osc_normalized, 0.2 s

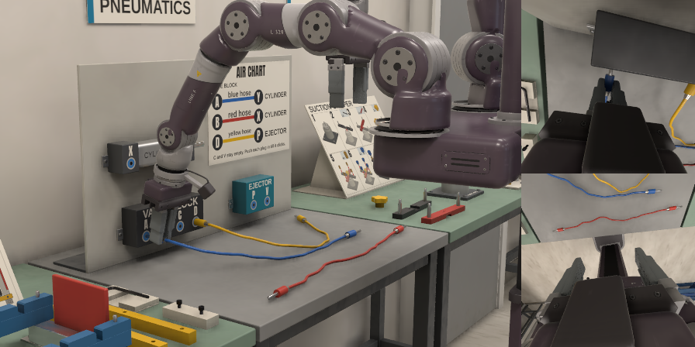R 283 -40 346, 0 0 -100, 0 -100 0, 94. L 599 180 67, 24 -3 -97, -8 -100 1, 14. Base. Camera -421 1400 488, 53 -83 -18, -84 -54 0

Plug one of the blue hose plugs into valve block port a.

[-0.002, 0.000, 0.000, 0.000, 0.000, 0.000, -1.00, 0.067, -0.006, 0.000, 0.000, 0.000, 0.000, 0.99, 0.000, 0.000, 0.000]
